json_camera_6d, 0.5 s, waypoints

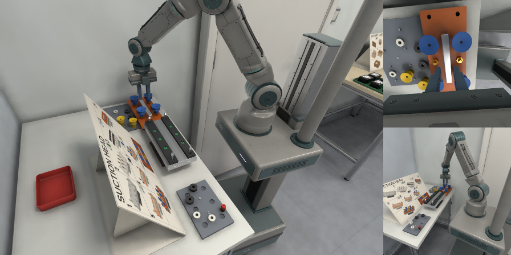R -214 -143 976, -6 77 63, 88 -26 40, 25. Base. Camera 621, 7 -77 -63
{"arm": {"position": [-0.214, -0.143, 0.976], "rotation": [-0.475, -0.581, 0.660, 0.878, -0.258, 0.404], "gripper": 0.025}, "base": [0.000, 0.000, 0.000]}

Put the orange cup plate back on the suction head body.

{"arm": {"position": [-0.217, -0.099, 1.011], "rotation": [-0.475, -0.581, 0.661, 0.878, -0.258, 0.404], "gripper": 0.025}, "base": [0.000, 0.000, 0.000]}
